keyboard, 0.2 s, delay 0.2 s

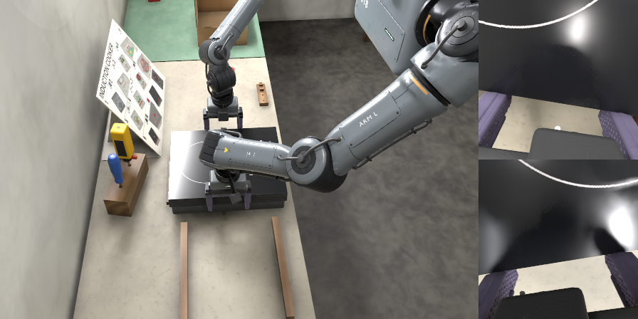R -54 1061 1125, 0 100 0, -100 0 -7, 94. L -32 1061 819, 0 100 -1, 100 0 7, 94. Base. Camera 1900, 0 73 68, 100 0 0

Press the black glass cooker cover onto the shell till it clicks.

R> r24 w5 L> a1 r24 s4
